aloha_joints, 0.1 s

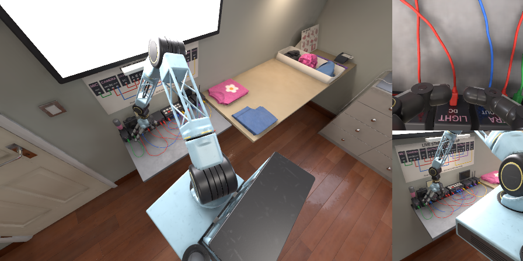R joints 26 59 25 101 -43 26 -56, 726 -72 60, 5 5 -100, 12 99 5, 14, tips 0 -20 158, 30 125 157, 0 18 160, -30 125 157. Torso joints 633. Base. Camera -9 151 995, 41 -42 -81, -72 -69 0
[0.456, 1.024, 0.433, 1.771, -0.755, 0.461, -0.980, 0.09, 0.000, -0.020, 0.158, 0.030, 0.125, 0.157, 0.000, 0.018, 0.160, -0.030, 0.125, 0.157, 0.633, 0.000, 0.000, 0.000]

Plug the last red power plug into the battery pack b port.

[0.478, 1.008, 0.429, 1.801, -0.760, 0.447, -0.989, 0.12, 0.000, -0.024, 0.158, 0.030, 0.125, 0.156, 0.000, 0.022, 0.161, -0.030, 0.125, 0.157, 0.633, 0.000, 0.000, 0.000]
